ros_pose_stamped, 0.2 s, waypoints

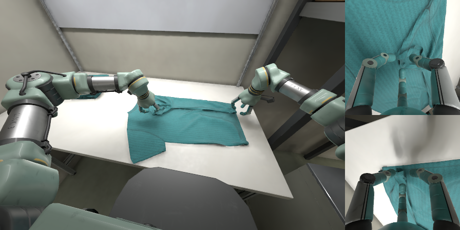R 669 -271 63, 28 -1 -96, -74 64 -22, 36, tips 0 -26 147, 23 13 147, -23 13 146. L 575 230 66, 41 0 -91, 88 25 40, 36, tips 0 26 147, 23 -13 147, -23 -13 147. Base. Camera 107 16 499, 70 14 -70, 19 -98 0
right_pose: {position: {x: 0.6693, y: -0.2711, z: 0.0626}, orientation: {x: -0.419, y: 0.897, z: -0.062, w: 0.125}}
right_gripper: {position: 0.0364}
right_thumb: {thumb_x: 0.0000, thumb_y: -0.0262, thumb_z: 0.1467}
right_index: {index_x: 0.0226, index_y: 0.0132, index_z: 0.1469}
right_middle: {middle_x: -0.0227, middle_y: 0.0130, middle_z: 0.1464}
left_pose: {position: {x: 0.5748, y: 0.2299, z: 0.0660}, orientation: {x: 0.598, y: 0.774, z: 0.130, w: 0.165}}
left_gripper: {position: 0.0360}
left_thumb: {thumb_x: 0.0000, thumb_y: 0.0256, thumb_z: 0.1469}
left_index: {index_x: 0.0229, index_y: -0.0128, index_z: 0.1471}
left_middle: {middle_x: -0.0225, middle_y: -0.0133, middle_z: 0.1470}
base: {forward: 0.0000, left: 0.0000, turn_left: 0.000}

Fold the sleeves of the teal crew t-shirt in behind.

right_pose: {position: {x: 0.6416, y: -0.2783, z: 0.0820}, orientation: {x: -0.449, y: 0.888, z: -0.046, w: 0.094}}
right_gripper: {position: 0.0365}
right_thumb: {thumb_x: 0.0000, thumb_y: -0.0263, thumb_z: 0.1467}
right_index: {index_x: 0.0227, index_y: 0.0133, index_z: 0.1469}
right_middle: {middle_x: -0.0228, middle_y: 0.0131, middle_z: 0.1464}
left_pose: {position: {x: 0.5554, y: 0.2313, z: 0.0893}, orientation: {x: 0.580, y: 0.796, z: 0.102, w: 0.139}}
left_thumb: {thumb_x: 0.0000, thumb_y: 0.0257, thumb_z: 0.1469}
left_index: {index_x: 0.0231, index_y: -0.0127, index_z: 0.1471}
left_middle: {middle_x: -0.0226, middle_y: -0.0134, middle_z: 0.1469}
base: {forward: -0.0001, left: 0.0001, turn_left: 0.000}
